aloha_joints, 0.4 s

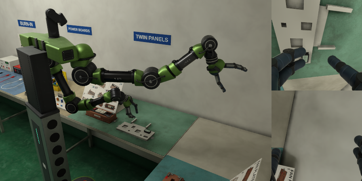R joints 50 82 49 0 -116 0, 597 -841 1367, 52 -63 -58, 37 -45 81, 126, tips 0 -75 146, 12 73 146, -12 74 147. L joints -54 13 102 -41 -76 -108, 476 -191 945, 29 -30 -91, 94 28 21, 39, tips 0 28 146, 12 -28 146, -12 -27 146. Torso joints 639. Base. Camera -551 -1365 1831, 61 68 -41, 74 -67 -2
[-0.945, 0.227, 1.780, -0.723, -1.332, -1.878, 0.31, 0.000, 0.028, 0.146, 0.012, -0.028, 0.146, -0.012, -0.027, 0.146, 0.876, 1.425, 0.850, 0.000, -2.019, 0.002, 1.00, 0.000, -0.075, 0.146, 0.012, 0.073, 0.146, -0.012, 0.074, 0.147, 0.639, 0.000, 0.000, 0.000]

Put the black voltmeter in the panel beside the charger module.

[-0.990, 0.628, 1.215, -0.652, -1.478, -1.923, 0.31, 0.000, 0.029, 0.146, 0.012, -0.028, 0.146, -0.012, -0.027, 0.147, 0.876, 1.423, 0.856, 0.000, -2.023, 0.002, 1.00, 0.000, -0.075, 0.146, 0.012, 0.074, 0.146, -0.012, 0.074, 0.147, 0.639, 0.000, 0.000, 0.000]
